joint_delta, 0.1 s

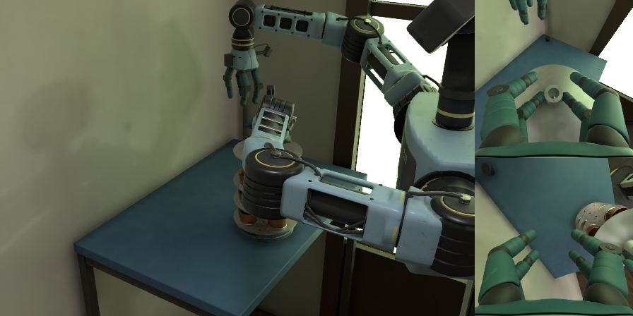R joints 132 59 -127 68 108 -97 -129, 506 -474 302, 0 0 -100, -66 75 0, 50, tips 19 -33 131, 19 33 131, -19 32 131, -19 -32 131. L joints 94 -8 -91 81 -101 35 -72, 412 -313 267, 16 -80 -57, -98 -20 0, 46, tips 19 31 131, 19 -31 131, -19 -21 132, -19 20 132. Torso joints 694. Base. Camera 247 927 825, 17 -88 -45, -98 -19 0

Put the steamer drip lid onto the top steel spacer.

R501501500501499500501499t500500500i500500500m500500500r500500500 L478499477500473478513501t500500500i500500500m500512496r500486495 B500500500
